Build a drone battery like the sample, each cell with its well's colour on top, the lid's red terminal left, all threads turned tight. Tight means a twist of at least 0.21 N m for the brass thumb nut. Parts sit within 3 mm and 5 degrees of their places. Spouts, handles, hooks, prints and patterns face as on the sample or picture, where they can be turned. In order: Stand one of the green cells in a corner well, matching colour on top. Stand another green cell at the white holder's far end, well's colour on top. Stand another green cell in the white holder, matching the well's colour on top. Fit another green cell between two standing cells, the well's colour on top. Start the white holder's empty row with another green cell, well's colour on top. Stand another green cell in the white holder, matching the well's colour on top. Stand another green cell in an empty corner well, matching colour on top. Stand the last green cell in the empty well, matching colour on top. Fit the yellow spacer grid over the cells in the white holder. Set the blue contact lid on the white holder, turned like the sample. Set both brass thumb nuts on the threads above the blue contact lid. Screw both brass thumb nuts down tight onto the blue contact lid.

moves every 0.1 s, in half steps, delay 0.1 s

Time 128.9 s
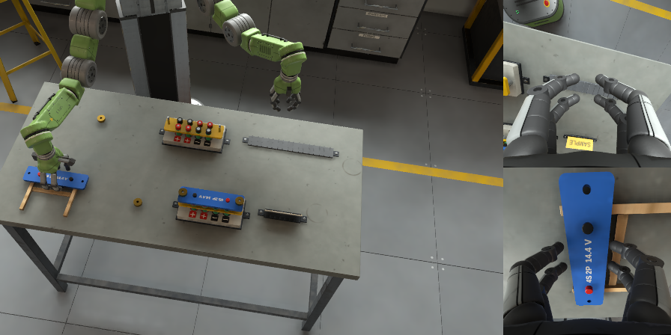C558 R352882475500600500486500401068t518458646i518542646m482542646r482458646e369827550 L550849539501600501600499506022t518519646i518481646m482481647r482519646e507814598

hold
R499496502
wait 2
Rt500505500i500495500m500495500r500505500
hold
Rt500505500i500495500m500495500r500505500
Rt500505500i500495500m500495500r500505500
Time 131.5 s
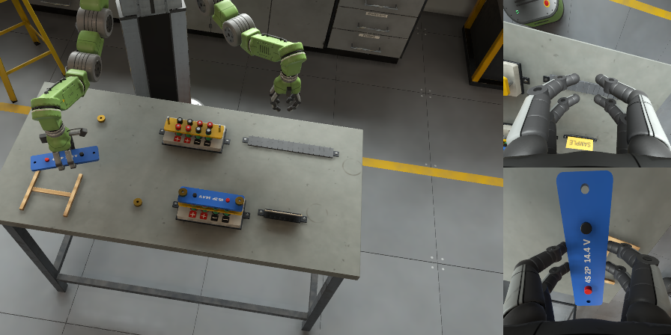C558 R371856481500600499540499408053t518466646i518534646m482534646r482466646e378822554 L550849539501600501600499506022t518519646i518481646m482481647r482519646e507814598

R630498550502394501500
R631500548503394499500
R632500546503394499500
R630502547501396498500
R630500547501396498500
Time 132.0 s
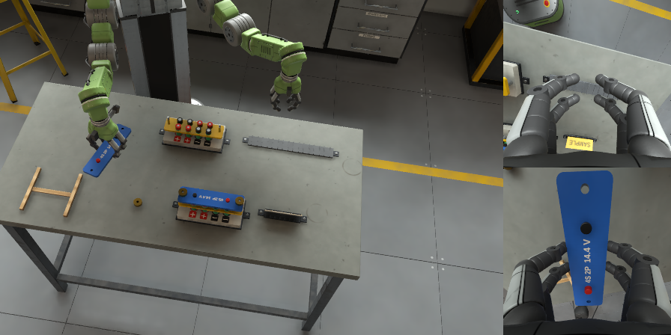C558 R405856493500600500597500476053t518466646i518534646m482534646r482466646e391820564 L550849540500600501600499506022t518519646i518481646m482481647r482519646e507814598

R630498547500396500500
R630498547500396500500
R629500549501396498500
R625498547501398498500
R626498545501398498500
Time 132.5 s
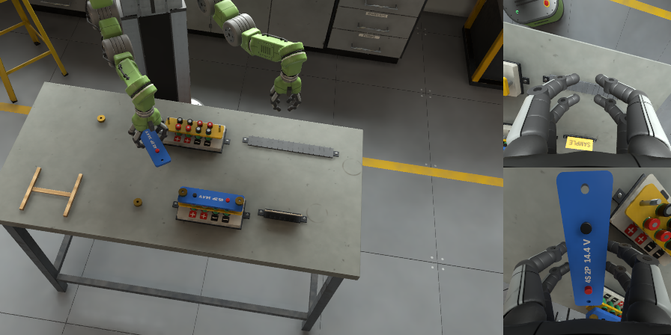C558 R441856506499600500571500570053t518466646i518534646m482534646r482466646e404817569 L550849540500600501600499506022t518519646i518481646m482481647r482519646e507814598

R618498543501404498500
R608498540501412498500
R584498531499430497500
R556498522499452497500
R527496513499474497500
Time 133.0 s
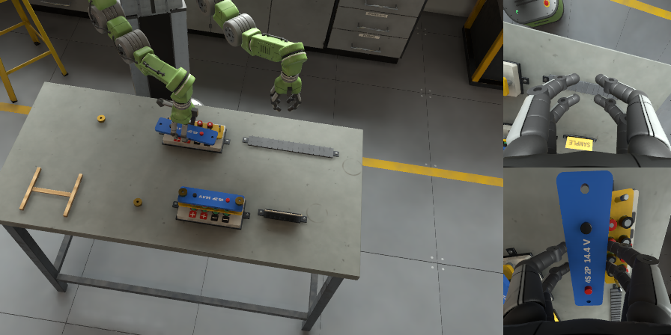C558 R463857513499600501519500598053t518466646i518534646m482534646r482466646e415814570 L550849540500600501600500506022t518519646i518481646m482481647r482519646e507814598

R508496507
hold
hold
hold
hold
hold
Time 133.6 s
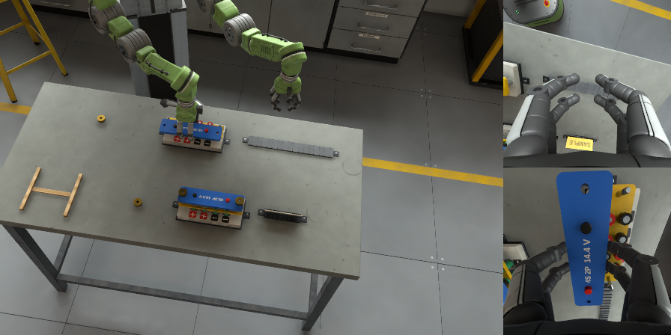C558 R465856514500600500514500599053t518466646i518534646m482534646r482466646e416814570 L550849540500600501600500506022t518519646i518481646m482481647r482519646e507814598

R496498500
hold
hold
hold
R497498510
R499498518
